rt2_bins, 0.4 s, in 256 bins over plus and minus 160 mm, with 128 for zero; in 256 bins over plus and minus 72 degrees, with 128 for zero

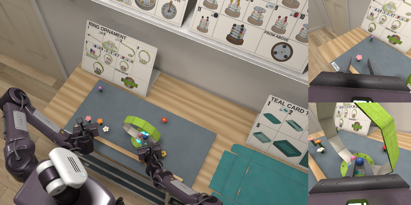R 508 -20 850, 68 59 -44, 66 -75 1, 23. L 422 257 939, 63 52 -57, 64 -77 0, 50. Base. Camera -43 -370 2398, 43 23 -87, 46 -89 -1

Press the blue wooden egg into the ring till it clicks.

0 127 127 131 128 128 128 255 128 128 128 128 128 128 140 128 128 128
